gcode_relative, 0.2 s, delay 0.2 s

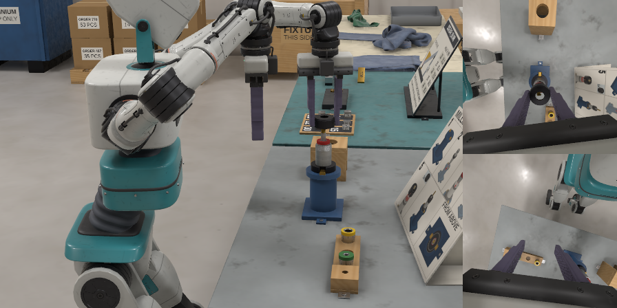R 340 -269 299, 0 0 -100, 0 100 0, 76. L 505 -47 245, 0 0 -100, 100 3 0, 49. Base. Camera 337 -1846 805, -3 94 -34, 100 2 -3

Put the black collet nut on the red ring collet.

T2 G91 G1 X0.2 Y0.2 Z-15.2 A0.0 B0.0 C0.0 S39.0
